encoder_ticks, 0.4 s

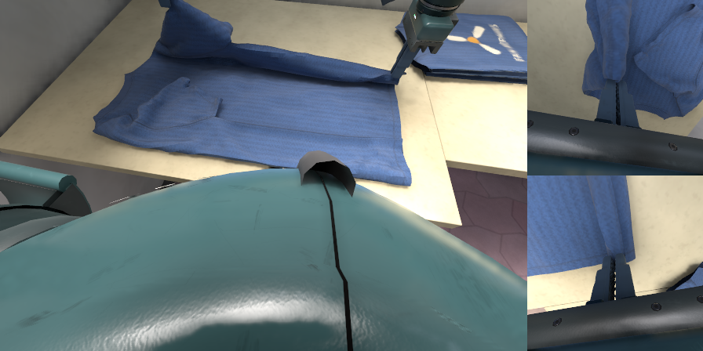R joints 104 25 -112 63 -72 83 -58, 587 -196 839, -1 -1 -100, 100 3 -1, 4. L joints 114 42 -106 68 -74 96 -64, 555 313 945, 1 0 -100, -100 -3 -1, 2. Torso joints 246. Base. Head 12 62. Camera 92 13 1155, 46 10 -88, 21 -98 0
3228,2337,779,2770,1225,2991,1393,4,3343,2524,838,2826,1207,3139,1325,2,246,0,0,2048,2184,2754

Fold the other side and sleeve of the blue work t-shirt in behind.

3239,2373,775,2851,1216,2977,1436,7,3360,2643,838,3044,1196,3123,1425,0,246,0,0,2048,2183,2752
